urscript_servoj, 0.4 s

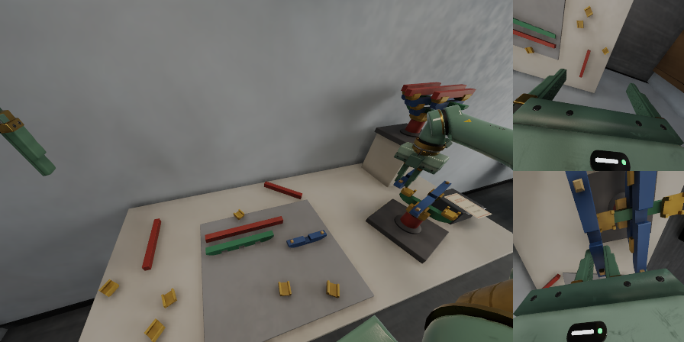R joints 101 89 -98 69 -123 106 27, 354 -677 208, 0 0 -100, -99 -17 0, 19. L joints 141 41 -115 90 163 -119 84, 471 249 440, 0 0 -100, 0 100 0, 110. Torso joints 350. Base. Head -23 38. Camera 141 -34 599, 73 -31 -62, -39 -92 0
servoj([1.7672, 1.5548, -1.7034, 1.2106, -2.1401, 1.8580, 0.4694]) # right
rq_move(211) # right
servoj([2.4646, 0.7180, -2.0115, 1.5727, 2.8455, -2.0830, 1.4674]) # left
rq_move(0) # left
set_torso([0.350])
set_base([0.000, 0.000, 0.0000])
set_head([-0.4002, 0.6622])

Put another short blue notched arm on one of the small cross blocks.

servoj([1.7531, 1.5494, -1.7080, 1.1804, -2.1260, 1.8291, 0.4570]) # right
rq_move(255) # right
